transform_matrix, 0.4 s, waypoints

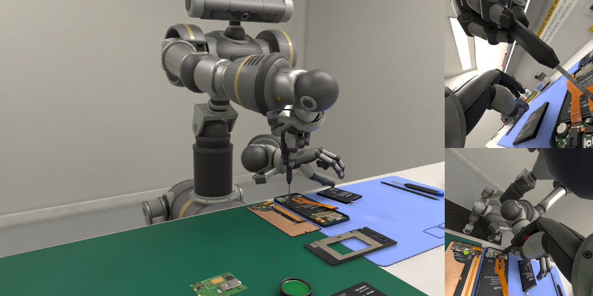R 679 -141 98, -12 11 -99, -92 37 15, 1, tips 13 33 104, 21 48 106, 4 45 105, -8 36 47, -19 35 43. L 705 -28 49, 63 53 -56, -52 -25 -82, 19, tips 13 -24 104, 20 -55 105, 6 -55 105, -8 -34 56, -18 -32 50. Camera 1250 -619 298, -86 46 -23, 48 88 0
right matrix: -0.386 -0.915 -0.117 0.679 -0.921 0.374 0.109 -0.141 -0.056 0.150 -0.987 0.098; gripper: 0.001; thumb: 0.013 0.033 0.104; index: 0.021 0.048 0.106; middle: 0.004 0.045 0.105; ring: -0.008 0.036 0.047; little: -0.019 0.035 0.043
left matrix: 0.575 -0.520 0.632 0.705 -0.810 -0.251 0.531 -0.028 -0.117 -0.817 -0.565 0.049; gripper: 0.019; thumb: 0.013 -0.024 0.104; index: 0.020 -0.055 0.105; middle: 0.006 -0.055 0.105; ring: -0.008 -0.034 0.056; little: -0.018 -0.032 0.050

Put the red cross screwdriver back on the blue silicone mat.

right matrix: -0.385 -0.915 -0.116 0.679 -0.921 0.374 0.109 -0.142 -0.056 0.149 -0.987 0.097; thumb: 0.012 0.044 0.100; index: 0.019 0.039 0.103; middle: 0.005 0.040 0.102; little: -0.018 0.035 0.043
left matrix: 0.575 -0.523 0.629 0.705 -0.810 -0.257 0.527 -0.029 -0.113 -0.813 -0.571 0.050; gripper: 0.020; thumb: 0.013 -0.023 0.104; index: 0.021 -0.055 0.105; ring: -0.008 -0.034 0.055
